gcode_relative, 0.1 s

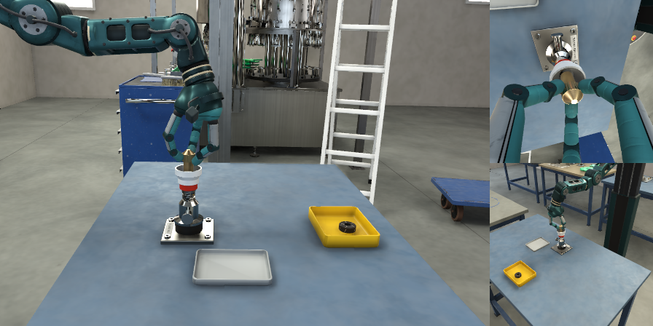R 655 -78 179, -18 16 -97, -74 63 24, 22, tips 0 -19 151, 17 10 150, -16 9 151. Base. Camera 646 -929 416, 14 95 -28, 99 -14 3

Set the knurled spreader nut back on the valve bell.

G91 G1 X0.0 Y0.0 Z0.0 A0.5 B-0.1 C-12.3 S6.7
